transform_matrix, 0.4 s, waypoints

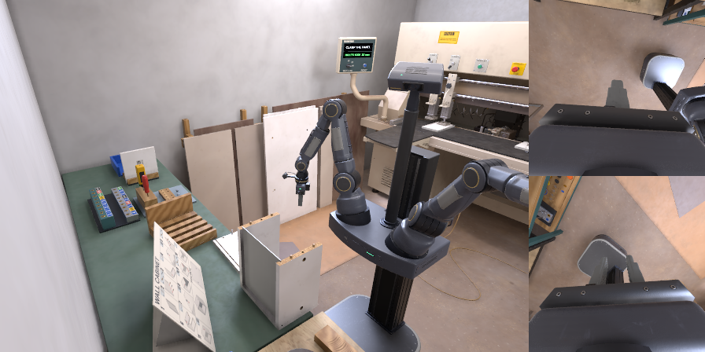R 152 -419 81, 0 0 -100, -71 -71 0, 34. L 296 648 365, 0 0 -100, 2 -100 0, 0. Base. Camera 1156 693 946, -51 -74 -43, -82 57 -1
right matrix: 0.707 -0.708 -0.001 0.152 -0.708 -0.707 0.003 -0.419 -0.003 -0.001 -1.000 0.081; gripper: 0.034
left matrix: 1.000 0.022 -0.002 0.296 0.022 -1.000 0.001 0.648 -0.002 -0.001 -1.000 0.365; gripper: 0.000
base: 0.000 0.000 0.000

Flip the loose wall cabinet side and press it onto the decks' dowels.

right matrix: 0.752 -0.659 0.022 0.160 -0.659 -0.752 -0.018 -0.424 0.028 -0.001 -1.000 0.077
